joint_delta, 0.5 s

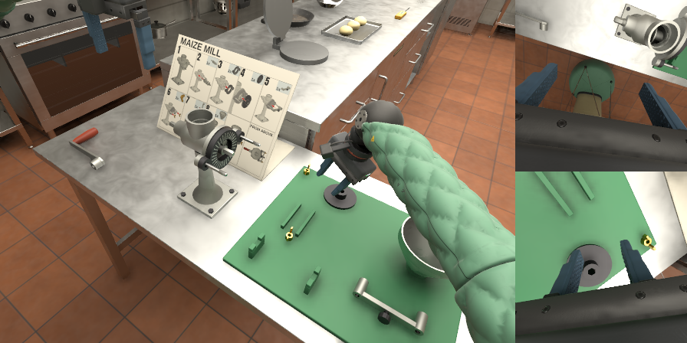R joints 102 56 -102 93 -70 76 -121, 838 -349 83, 2 30 -95, 43 86 28, 50. L joints 102 30 -66 106 -70 115 -97, 641 37 378, 0 0 -100, 0 -100 0, 110. Torso joints 499. Base. Camera 267 -444 620, 65 33 -69, 49 -87 4

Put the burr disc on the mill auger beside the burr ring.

R521444447445392576513500 L500500500501500500501500
